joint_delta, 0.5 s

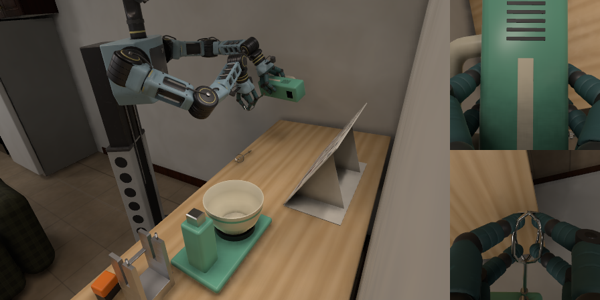R joints 56 -3 -61 82 -138 94 111, 478 119 214, 21 21 -95, -73 69 -1, 6, tips 19 -8 129, 19 14 130, -19 13 130, -19 -10 130. L joints 79 48 -79 100 -119 66 -86, 613 171 286, 56 -15 -82, -67 -66 -34, 64, tips 19 40 131, 19 -41 131, -19 -41 131, -19 40 131. Torso joints 772. Base. Camera 459 -1097 625, -8 88 -47, 100 5 -8

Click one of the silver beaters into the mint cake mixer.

R513483502469501493493494t500535472i500450449m500451451r500546452 L501503501505499500502485t500455484i500564464m500564463r500437465 B500500500
